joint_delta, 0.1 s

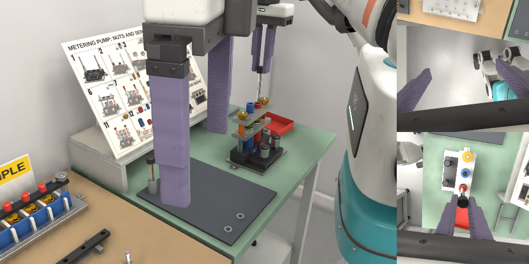R joints 133 64 -98 110 -61 111 -20, 355 -308 267, 0 0 -100, 94 -33 0, 20. L joints 162 55 -121 97 -47 115 -139, 330 320 366, 0 0 -100, 0 -100 0, 128. Torso joints 329. Base. Camera 240 609 549, 27 -84 -47, -95 -31 0

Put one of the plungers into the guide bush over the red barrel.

R494505499508495494501480 B500500500
